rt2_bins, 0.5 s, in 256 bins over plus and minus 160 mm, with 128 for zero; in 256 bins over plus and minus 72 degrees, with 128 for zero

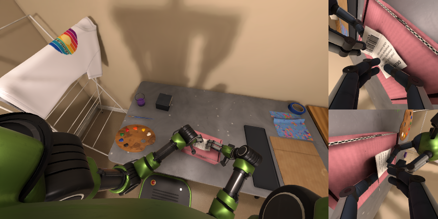R 399 -213 870, 40 73 -55, 2 59 80, 20, tips 0 -20 146, 12 17 147, -12 17 146. L 417 -143 852, 35 -62 -70, -25 66 -71, 7, tips 0 9 143, 12 -15 146, -12 -15 146. Base. Camera 97 16 1636, 55 11 -83, 21 -98 0

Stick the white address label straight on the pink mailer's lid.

0 125 109 128 128 128 128 241 128 130 127 128 128 128 128 128 128 128 128 128 128 128 128 162 128 128 128 128 128 128 128 128 128 128 128 128
